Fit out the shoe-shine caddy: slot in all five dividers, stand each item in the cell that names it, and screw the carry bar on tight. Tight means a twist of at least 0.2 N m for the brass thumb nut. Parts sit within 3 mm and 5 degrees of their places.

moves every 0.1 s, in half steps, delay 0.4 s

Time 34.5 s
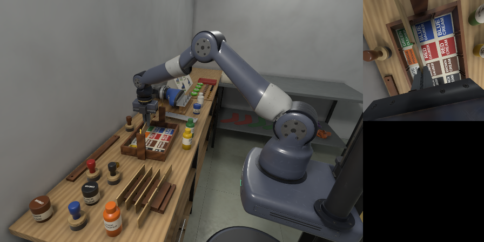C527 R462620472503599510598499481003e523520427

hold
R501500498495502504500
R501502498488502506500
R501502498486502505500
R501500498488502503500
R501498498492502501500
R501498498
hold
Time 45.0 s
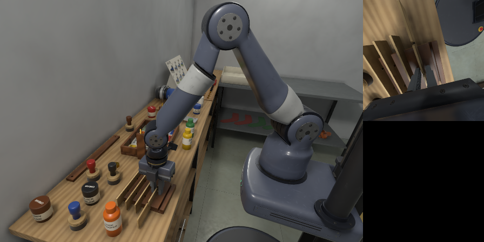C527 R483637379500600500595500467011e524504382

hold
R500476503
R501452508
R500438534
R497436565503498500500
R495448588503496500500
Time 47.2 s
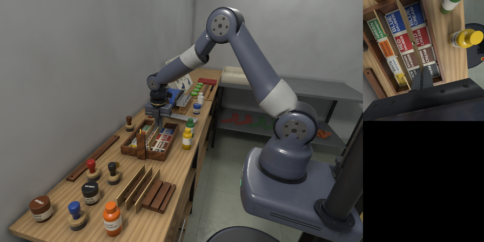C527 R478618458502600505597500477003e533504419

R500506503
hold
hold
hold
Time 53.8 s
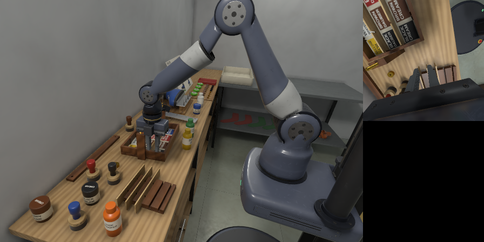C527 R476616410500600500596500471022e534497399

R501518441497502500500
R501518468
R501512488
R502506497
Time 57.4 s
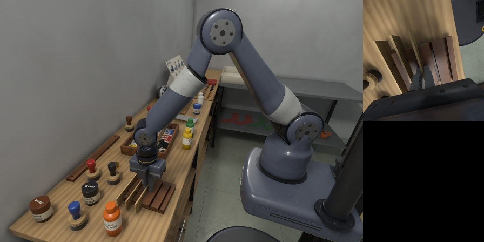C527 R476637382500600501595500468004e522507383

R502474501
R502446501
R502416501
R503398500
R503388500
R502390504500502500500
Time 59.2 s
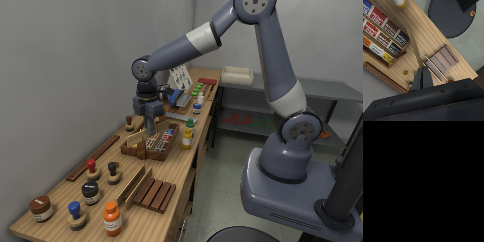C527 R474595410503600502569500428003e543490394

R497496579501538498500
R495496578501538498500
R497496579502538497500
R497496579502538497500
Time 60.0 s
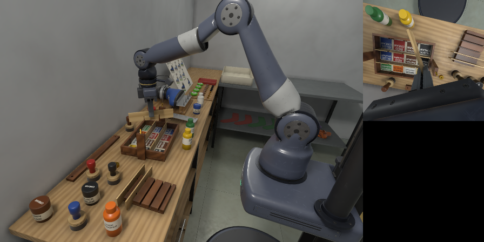C527 R471593445507600501519500402003e537497410

R496550559501530498500
R499580542501520498500
R501594523502510501500
R501588506
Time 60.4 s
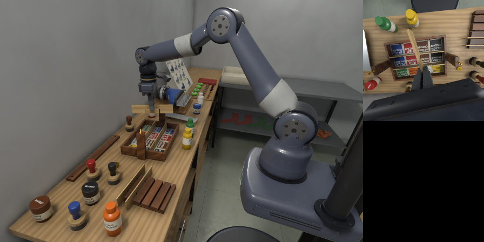C527 R470595462508600499491500400003e533504420

R502562497
R501540498
R501520498500500500500
R503512500
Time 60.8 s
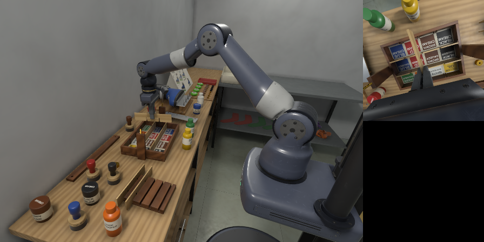C527 R470612470509600498478500402003e528515428

hold
hold
hold
R501498498
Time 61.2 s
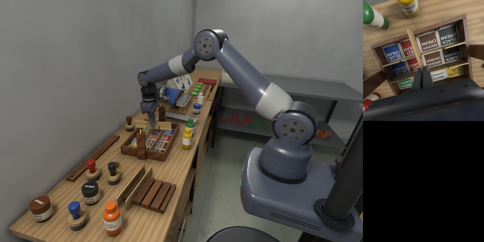C527 R470620470509600498479500402003e525519429

hold
R501498496
hold
hold
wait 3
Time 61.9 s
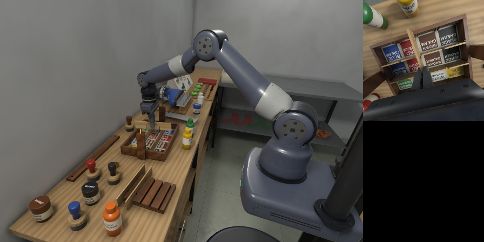C527 R469620469509600498479500402003e525519429

hold
R502500501
R502506501
R503510500
R503510500
R503508502
R502510501
R502510501
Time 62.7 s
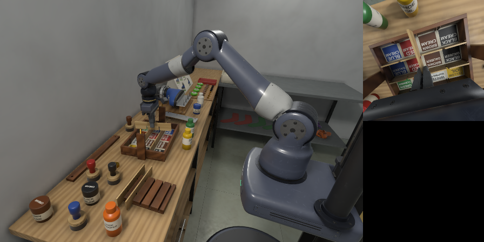C527 R469621469509600498479500402003e525520429

R501510498
R501510498
R500508500
R499506502
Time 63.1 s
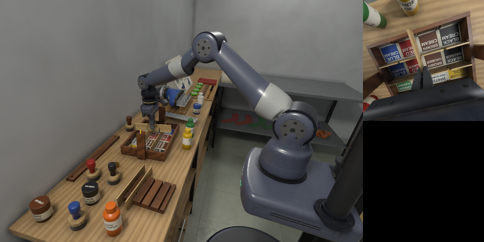C527 R470624470509600498479500402003e524521430

R497506500500500503500
R500508500501500506500
R503508500503500510500
R503508500503500510500
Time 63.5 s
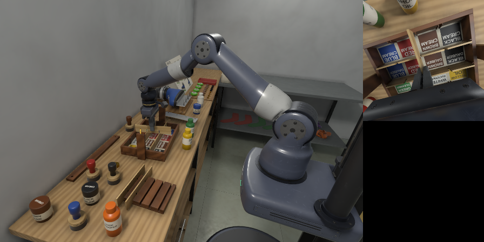C527 R469626470509600498479500402003e524522430

R504508498503502510500
R503508500501500508500
R504510501
R503510500
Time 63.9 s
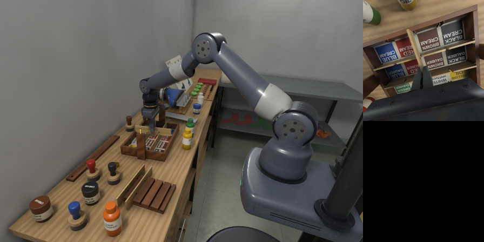C527 R469628470504600500479500402003e524522430

R503510500
R503510500
R503510500
R503510500
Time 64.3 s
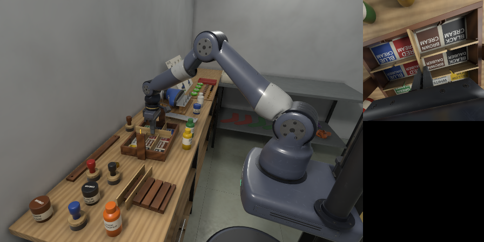C527 R470630470500600500478500402003e525520431

R502510501
R502510501
R502510501
R502508501
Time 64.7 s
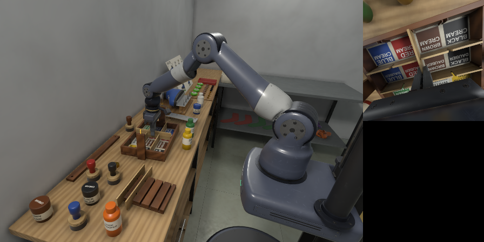C527 R470633470500600500478500402003e525522431

R503504500
hold
R503500500
hold
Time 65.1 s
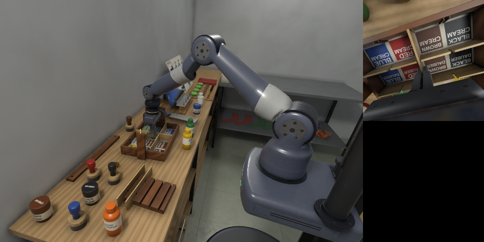C527 R470635470500600500478500402003e524523432

R503500500500500500515
hold
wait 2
R500498500
hold
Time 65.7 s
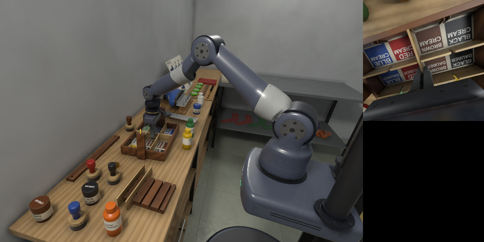C527 R470636470500600500478500402009e524524432

hold
R501494498
R501476498
R503450500
R502422501
R502402501
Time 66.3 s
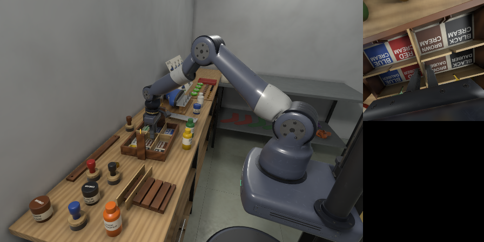C527 R470636470500600500478500402018e524524432

R501392498
R501392491500496500504
R501412468500486500500
R500432446500474500500
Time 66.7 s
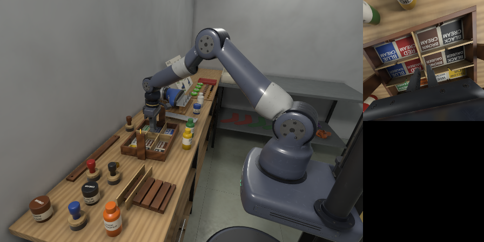C527 R470623470500600500478500402018e526518430

R501458431500466500500
R502480427498464499500
R500494426498464499500
R500498426500464500500
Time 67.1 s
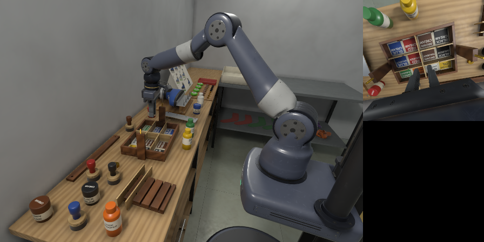C527 R470603465499600501485500401022e533507424

R503500425500464500500
R503500425500462500500
R500500426500462500500
R500500426498464499500
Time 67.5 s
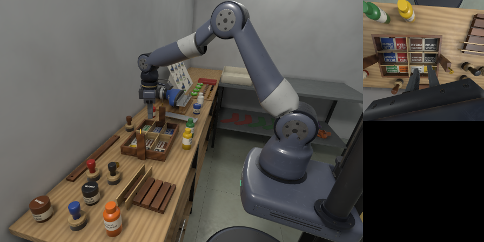C527 R469599450500600500512500401022e535500415

R502500427498464499500
R502500427499464502500
R500500426499464502500
R500500426500464500500
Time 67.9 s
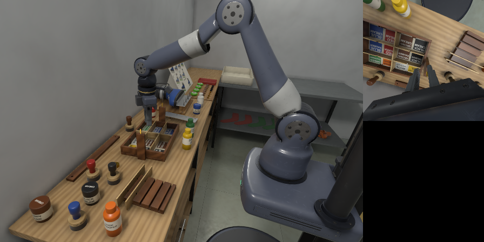C527 R469599433500600501539501408022e536497407

R502498427500464500500
R502500427498464499500
R500500428498464499500
R500502426498462499500
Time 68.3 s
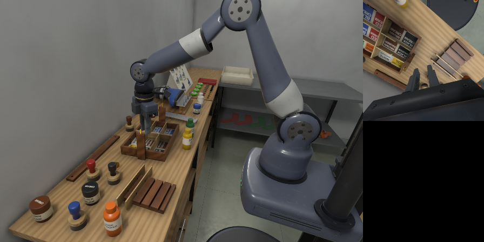C527 R468599417499600501563501422022e537494400

R502506427500464500500
R500518428499464502500
R500544438499470502500
R501568454500476500500
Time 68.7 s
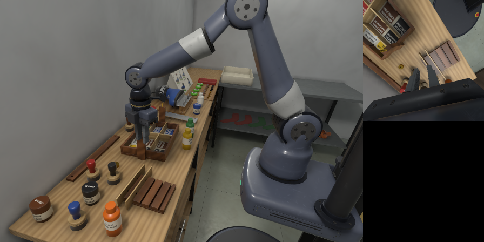C527 R468600401500600501582500442022e538493393

R502580474498486499500
R501578491
R502560501
R503536502
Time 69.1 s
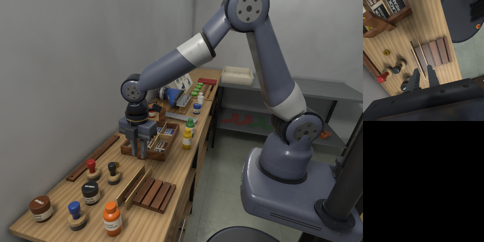C527 R468607386500600501593500464022e535494387

R503518502
R502508501
hold
hold
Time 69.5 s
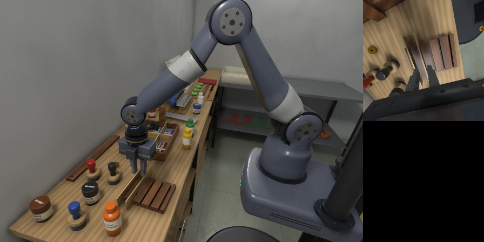C527 R468622384500600500595500468022e527501385

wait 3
R503498502
hold
R503498502
hold
hold
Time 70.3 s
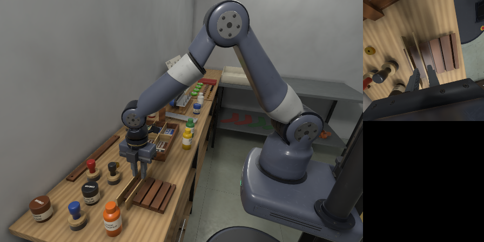C527 R468624384500600500595500468022e525503385

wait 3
R502518501
R502536501
R502546501
R502546501
R502536501
R502524501
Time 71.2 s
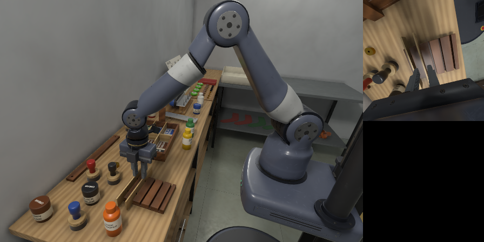C527 R468625384500600500595500468022e525503385

R502512501
R502506501
hold
hold
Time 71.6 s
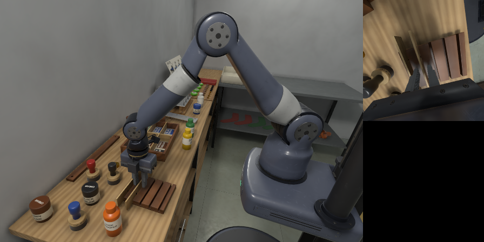C527 R468635385500600500595500468022e520509385

R503498500502500501478
hold
hold
hold
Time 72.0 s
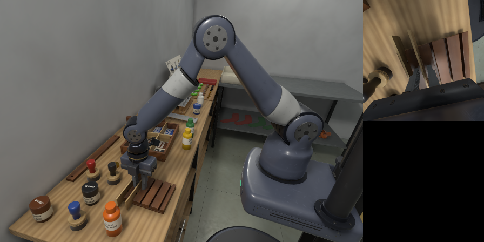C527 R468637385500600500595500468022e519510385

hold
hold
R502474501
R502446501
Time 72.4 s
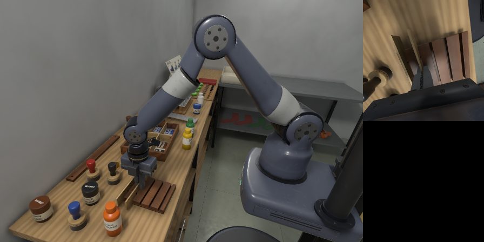C527 R468637384500600501595500468004e519510385

R502416501
R502398501
R502386501
R504388505498502499500
R504400528500510500500
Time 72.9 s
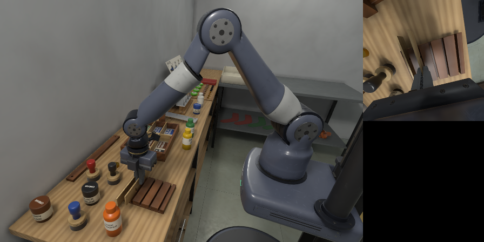C527 R468629384500600501595501468003e522507385

R504416552501522498500
R505444575501530498500
R507470589503536500500
R506488594503538500500
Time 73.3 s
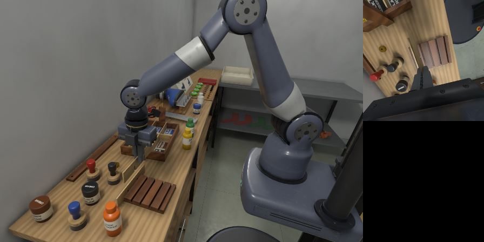C527 R468605385500600500594501466003e534495385

R506494594501538498500
R508498595501538498500
R506498594504538498500
R507496592504538498500
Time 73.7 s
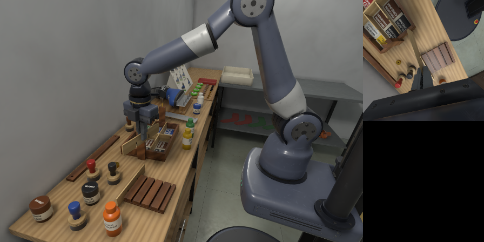C527 R469595402500600501584500445003e540491391

R507496592503538500500
R509496593501538498500
R507498592501538498500
R507496592501538498500
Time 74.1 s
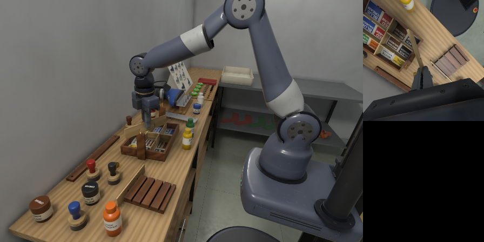C527 R470594422503600502565500424003e539493400

R505496591502536497500
R507496592502538497500
R507496592501538498500
R507496592501538498500
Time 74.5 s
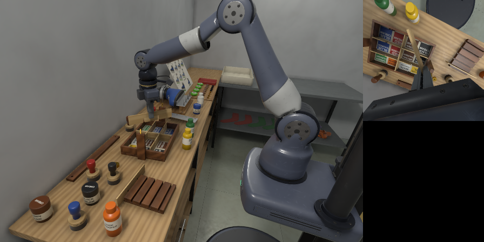C527 R471594443504600502540500408003e538496409

R505498591501538498500
R505506591501538498500
R506520586501536498500
R506550569501528498500
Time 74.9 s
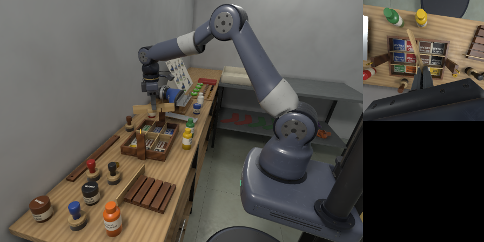C527 R472593463507600500512500401003e535502419

R506580546501518498500
R503592522500510500500
R501588506
R501564498502500501500
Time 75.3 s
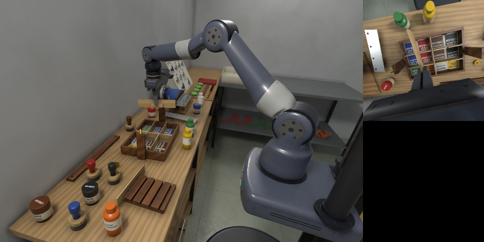C527 R473597482508600499485500401003e532512431

R501540498
R503520500
R503510500
hold
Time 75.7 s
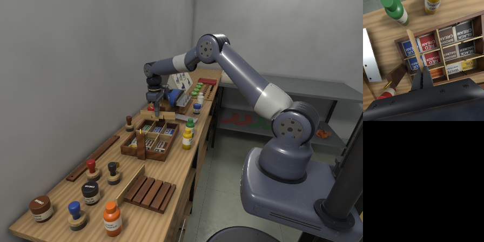C527 R474616486509600498478500402003e529523437

hold
hold
hold
hold
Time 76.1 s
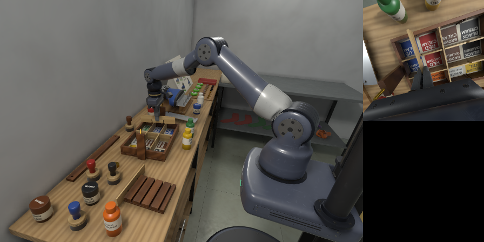C527 R474620487508600498478500402003e528525438

R500498497
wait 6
R503502500
R503506500
R503510500
R501510498
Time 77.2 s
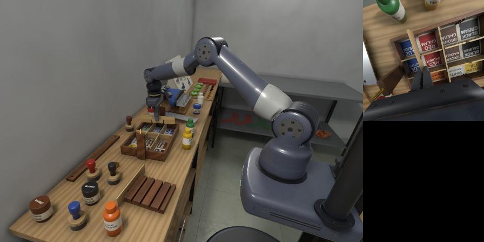C527 R474620486508600498478500402003e527525438

R501510498
R501510498
R503510500
R501508498
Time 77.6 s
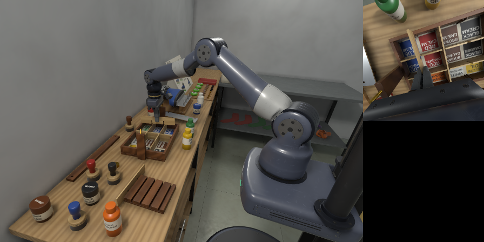C527 R474622486508600498478500402003e527526438

R500508500
R500510500
R500508500
R497506500
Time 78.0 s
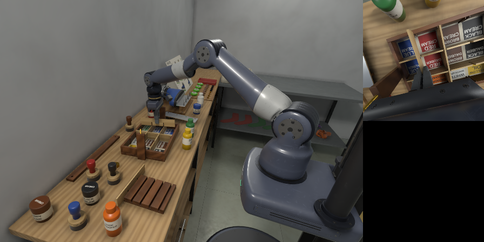C527 R474624486508600498478500402003e527527439

R498506499502500504500
R503508500501500508500
R504506498503500510500
R504508498503500510500
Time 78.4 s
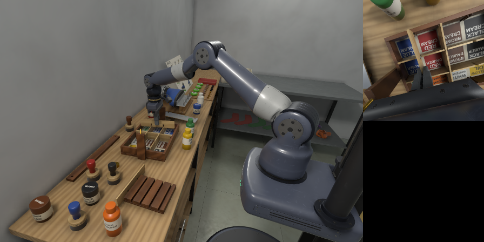C527 R473626486508600498478500402003e526529439

R503508500501500508500
R503508500
R503510500
R501512498
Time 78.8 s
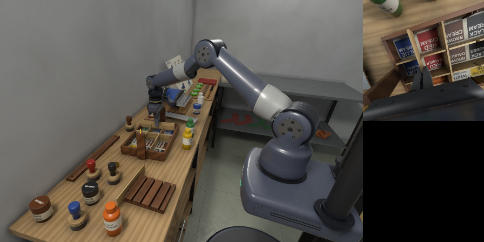C527 R473629486503600500478501402003e527527439

R501510498
R501508498
R503510500
R503510500
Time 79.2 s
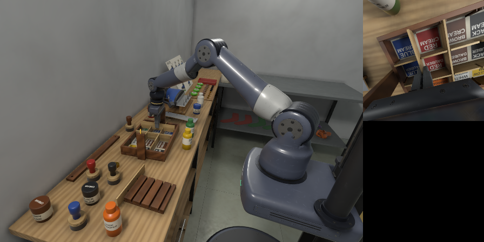C527 R474631486500600500478500402003e528527439

R503510500
R501510498
R501510498
hold
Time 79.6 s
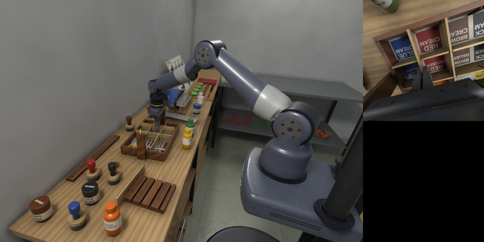C527 R474633486500600500478500402003e527528440

hold
R503502500502500501515
hold
hold
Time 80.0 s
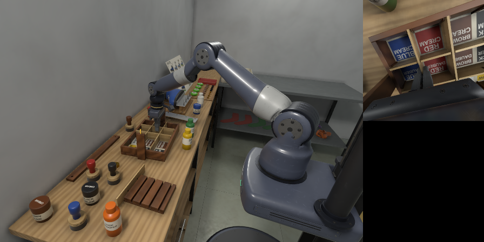C527 R474636486500600500478500402003e527530440

hold
hold
hold
R500474500
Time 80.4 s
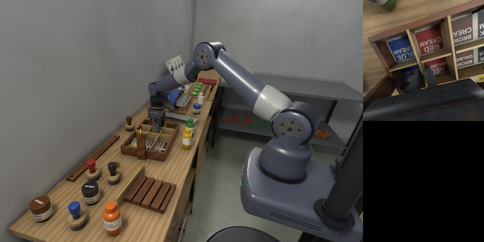C527 R474636486500600501478501402018e527529440

R500446500
R501418498
R501400498
R502390497
R500392490498498499504
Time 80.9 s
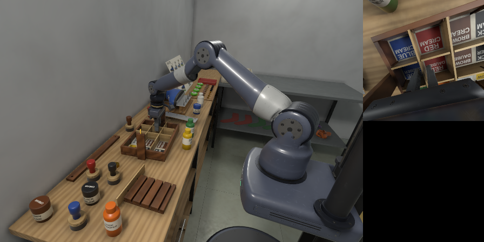C527 R474633486500600501478501402018e527528440

R496412465498486499500
R492434440500474500500
R492460422500468500500
R491480414500464500500
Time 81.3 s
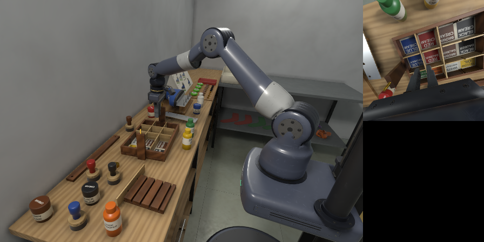C527 R474611486500600501479501402019e531518436

R492494412498464499500
R491498411498462499500
R491500411500462500500
R489500413499464502500
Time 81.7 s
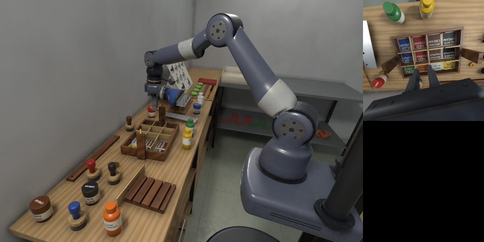C527 R472599472500600501498501400022e534508427

R491500414497464500500
R491500414498464499500
R491500411500462500500
R492500412500462500500
